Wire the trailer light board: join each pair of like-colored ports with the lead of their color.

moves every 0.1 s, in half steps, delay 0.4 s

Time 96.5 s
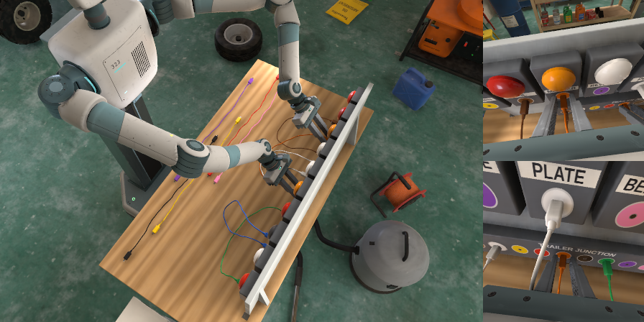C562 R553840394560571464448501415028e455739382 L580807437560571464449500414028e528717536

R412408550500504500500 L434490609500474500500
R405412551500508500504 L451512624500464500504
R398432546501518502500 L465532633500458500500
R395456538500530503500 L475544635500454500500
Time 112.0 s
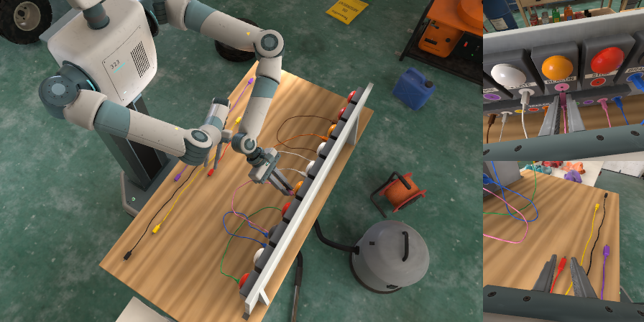C562 R461847426480570432404500528032e456757401 L540807381561570463449500414014e519726481

hold
L512498490
L505498496
L496498501
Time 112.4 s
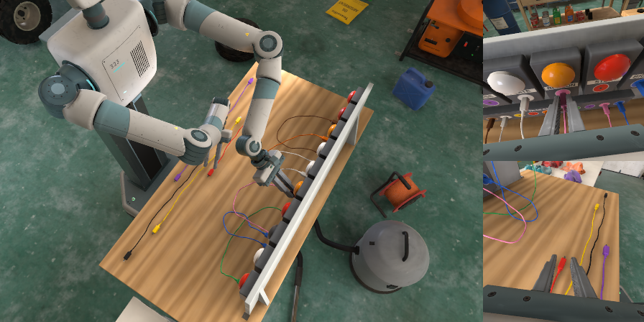C562 R460846427480570432404500528032e456757401 L543807379561571464449500414014e518726479

L494498502
hold
hold
hold
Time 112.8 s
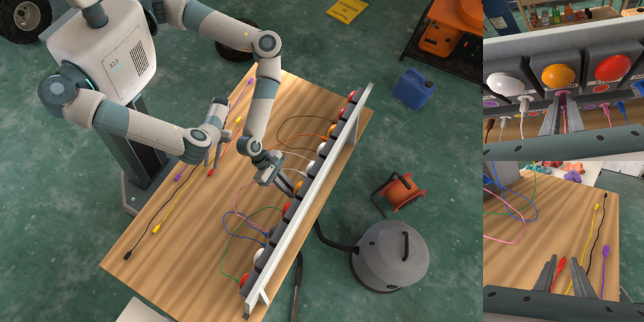C562 R460847427480570432404500528032e455757401 L543807379560571464449500414014e518726479

hold
hold
L494496499500500500514
hold
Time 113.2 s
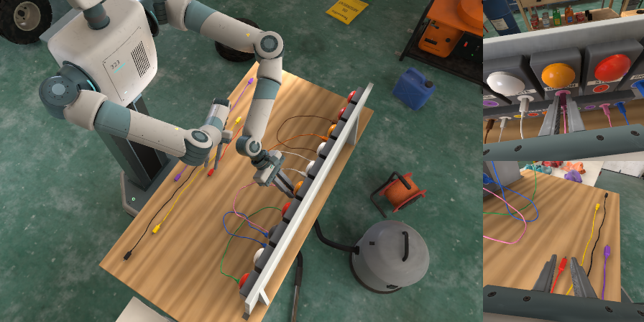C562 R461847426480570432404500528032e456757401 L543808379561570464449500414014e519726480

hold
hold
L486490508
L465476523
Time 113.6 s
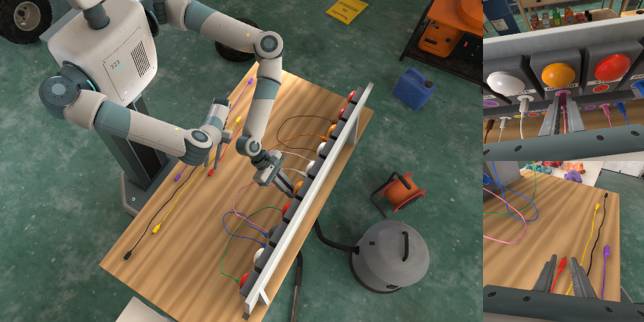C562 R461847426480570432404500528032e456757401 L543808379561570463449500414027e519726480

L445464549500498500500
L433458579500492500500
L445470608500484500500
L467490629500476500500
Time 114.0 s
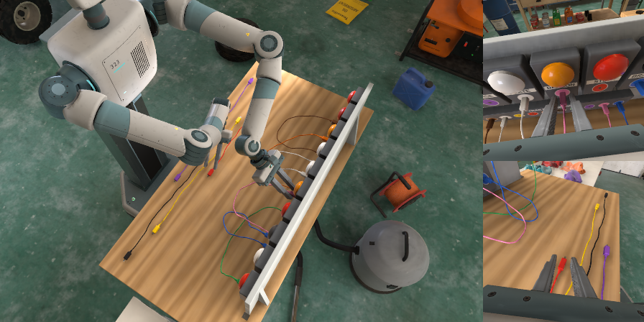C562 R461847426480570432404500528032e455757401 L542807379561570463449500414028e519726480

L492510640500470500504
L507524646503468500500
L515530647503466500500
L516530648503466500500
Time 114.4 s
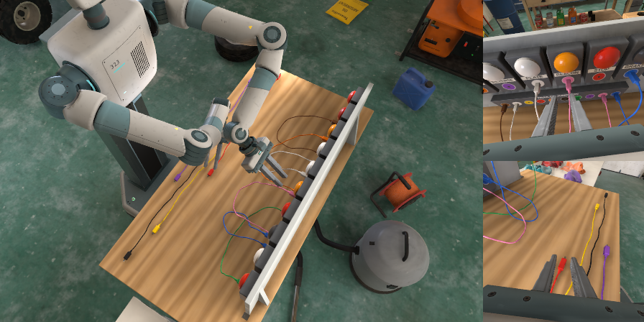C562 R461847426480570432404500528032e456757401 L533801392563570466453499412028e521722486

L515530647500466500500
L515530647500466500500
L515530647500464500500
L515530647502464499500
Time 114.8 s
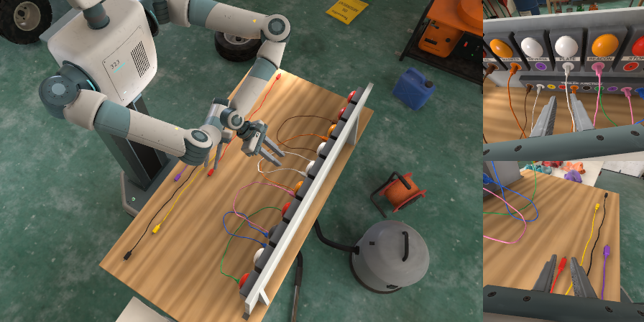C562 R461847426480570432404500528032e455757401 L534805415567570478469500405032e525724497

L514528642502466499500
L510522612502474499500
L504514569
hold
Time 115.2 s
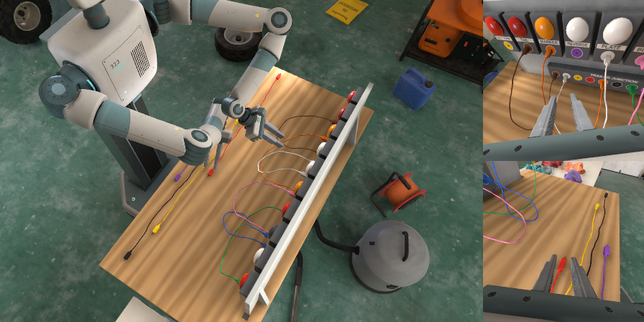C562 R461847426480570432404500528032e456757401 L536810440570571491488499401032e527729511

hold
hold
hold
hold
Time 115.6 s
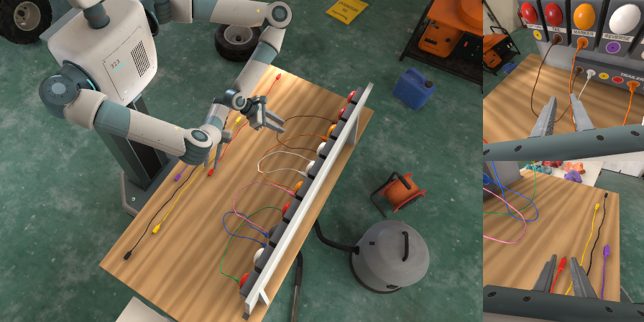C562 R461847427480570432404500528032e455757401 L538814457571570500501500400032e527732523

L514496527500496500500
L531498557500492500500e502484557
L549500594500488500500e498482591
L555504617500484500500e494482607
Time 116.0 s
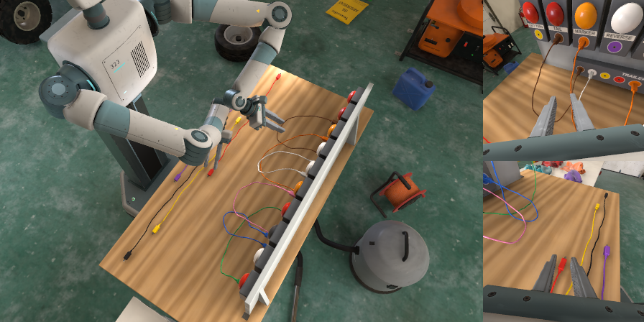C562 R461847426480570432404500528032e455757401 L538814457571570501502500400032e527732524

L552508632500480500500e487488615
L543512640500476500500e482492612
L530518643500472500500e478496604
L519524646500468500500
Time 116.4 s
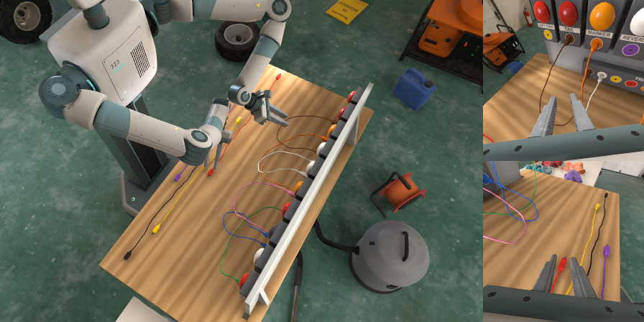C562 R461847426480570432404500528032e455757401 L543814467571570504506500400032e527731531

L508530647500464500500
L498534648500462500500
L491538648502460499500
L486540649502460499500
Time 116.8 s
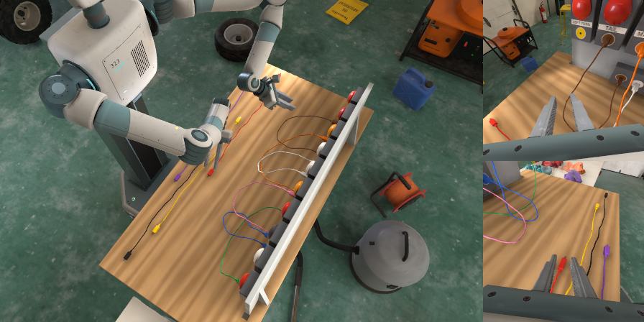C562 R461847426480570432404500528032e455757401 L550817490569571514520500402032e524729550

L484540646503458500500
L481540646501458502500
L480542644500458500500
L477548641500458500500e467508557
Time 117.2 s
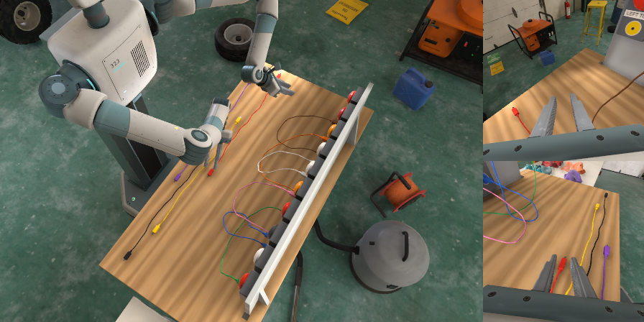C562 R461847426480570432404500528032e455757401 L550823514565571528540499408032e519731565

L470560629500458500500e476512537
L462572612500458500500
L458574585500462500500
L461568557500468500500
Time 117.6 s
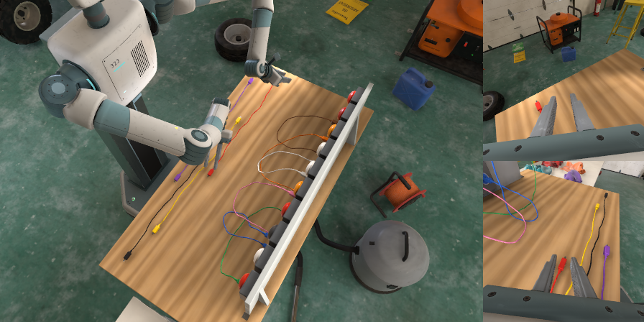C562 R461847426480570432404500528032e455757401 L547830538556571543560500420032e513733576

L473546530500480500500
hold
L493506503
hold
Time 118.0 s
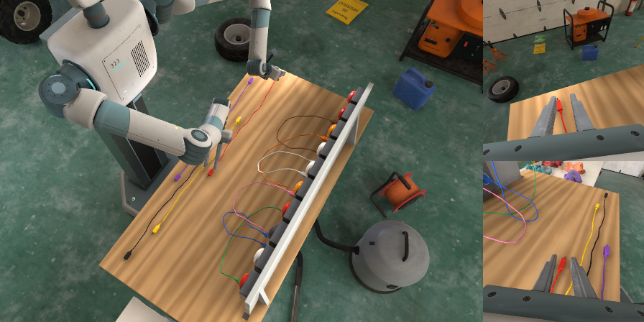C562 R461847426480570432404500528032e455757401 L542842556545571554577500436032e509736581

hold
hold
R496520495502502499500 L502520503500498500500
R494542492503504500500 L506540508500496500500
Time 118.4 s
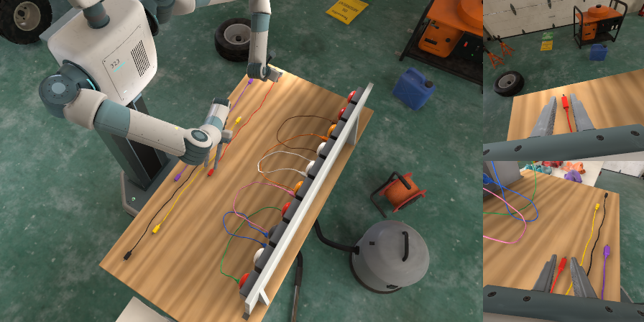C562 R461847426480570432404500528032e455757401 L539846558542571557581500441032e509739580

R493552488 L509552511
R494546489 L507546509
R497528493 L504528505
hold
hold
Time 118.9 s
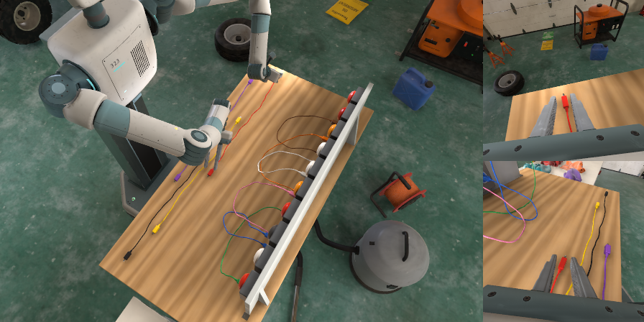C562 R460849426480571432404500529032e455758401 L540849559541571557581500442032e510740579

hold
R497498500500500500468 L497498500500500500468
hold
hold
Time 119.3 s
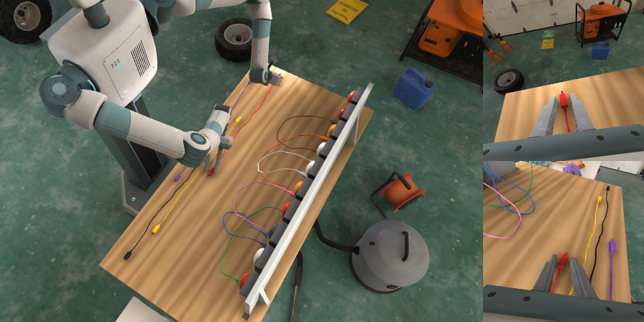C562 R460855425479571433404500530032e453762401 L541855560541571558582500443032e510744577

hold
hold
hold
R504480499500496497500 L505468491500506500500
